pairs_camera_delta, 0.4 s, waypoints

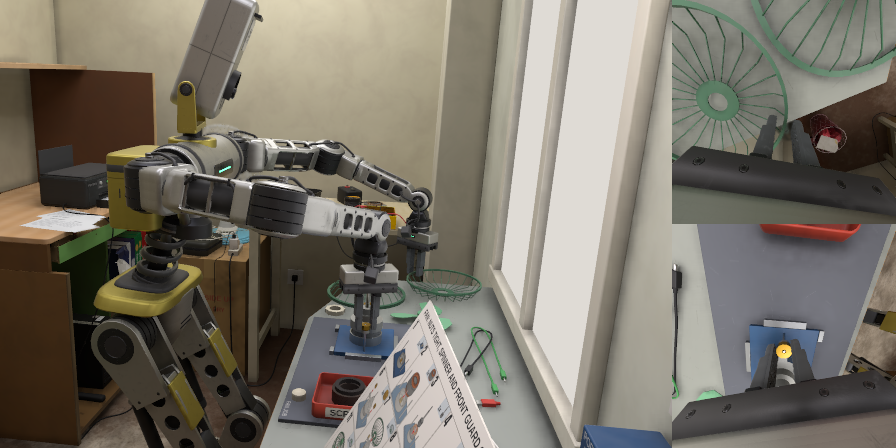R 61 204 1223, -4 97 24, -98 1 -21, 20. L 226 133 1705, -4 97 25, -72 -20 67, 22. Base. Camera 579, 4 -97 -25

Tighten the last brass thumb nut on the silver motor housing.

R: position x=+0 y=+0 z=+0 rotation rx=+0.0 ry=+0.2 rz=+0.0 grip=+15 | L: position x=+0 y=+0 z=+0 grip=-21 | base forward=+0 left=+0 turn_left=+0.0
